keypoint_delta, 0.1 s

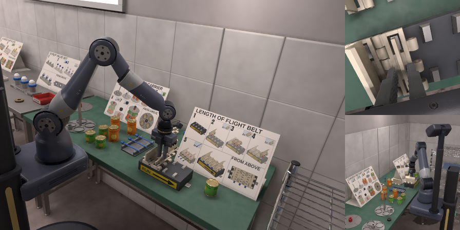R 20 602 921, 0 100 -1, 83 0 -56, 17. Base. Camera 693, 4 39 92, 99 -11 0

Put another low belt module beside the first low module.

R503468503492499502506499497 B500500500
